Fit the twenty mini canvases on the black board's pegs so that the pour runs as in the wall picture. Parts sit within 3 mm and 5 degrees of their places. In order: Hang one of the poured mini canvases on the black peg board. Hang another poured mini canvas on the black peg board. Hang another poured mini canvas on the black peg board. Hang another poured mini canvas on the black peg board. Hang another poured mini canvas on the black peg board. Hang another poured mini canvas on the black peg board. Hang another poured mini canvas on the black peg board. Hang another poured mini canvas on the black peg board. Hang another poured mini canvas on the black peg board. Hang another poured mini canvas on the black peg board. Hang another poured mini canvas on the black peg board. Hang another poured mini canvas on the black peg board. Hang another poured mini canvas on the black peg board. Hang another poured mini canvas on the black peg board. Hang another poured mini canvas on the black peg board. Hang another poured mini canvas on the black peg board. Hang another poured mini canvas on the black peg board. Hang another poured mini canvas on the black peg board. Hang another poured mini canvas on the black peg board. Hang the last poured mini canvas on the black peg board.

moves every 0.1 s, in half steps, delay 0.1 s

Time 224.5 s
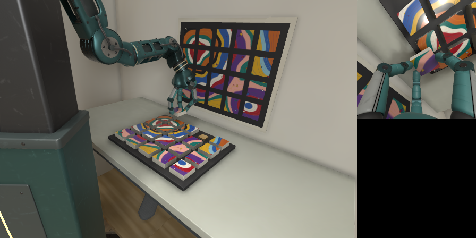C524 R510570433499600500403499525041t500483650i546527652m486508652e449510389

R578502402500496498500
R570508413500494500500
R558514427
R537518454498498498500
R518518479498498498500
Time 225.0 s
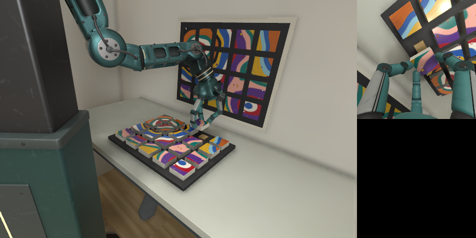C524 R530571409499600501402499521041t500483650i546527652m486508652e454510382

R505510495
hold
hold
R504510499495502503500
R506518499490504508500
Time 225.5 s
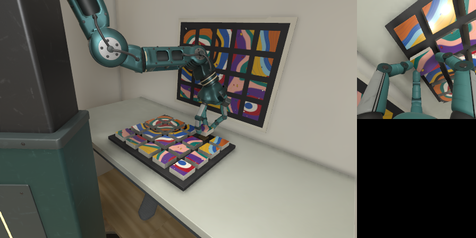C524 R532574406500600500402500520041t500483650i546527652m486508652e455510381

R506522501490504508500
R502520502491504506500
R500516502
R500512500
hold
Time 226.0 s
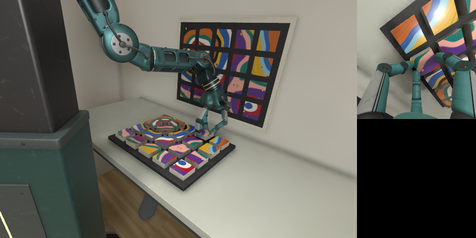C524 R533579406494600493403496523041t500483650i546527652m486508652e461507385

hold
hold
Rt500493500i504503500m494503499
Rt500490500i507504500
Rt500491499i510505500
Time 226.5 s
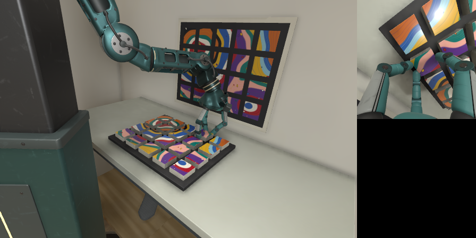C524 R533580406494600493403496523042t500482650i547527652m486508651e462507385

Rt500493500i506503500m493504500
R498500500t500499501i500500499m494504501
Rt500502502i497499500m496502502
Ri495497499
Ri495497500
